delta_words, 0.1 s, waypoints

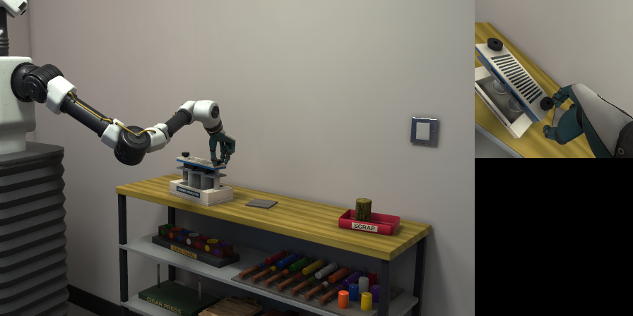R -60 404 2039, 0 100 1, 51 -1 86, 47, tips 15 18 124, 24 81 126, 7 81 126, -10 41 66, -21 40 59. Base. Camera 567, 0 19 98, 100 -2 0

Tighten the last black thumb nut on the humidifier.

R right 4 near 30 ccw 4 close 6t500499500i500492499m500495499l500500500 B500500500
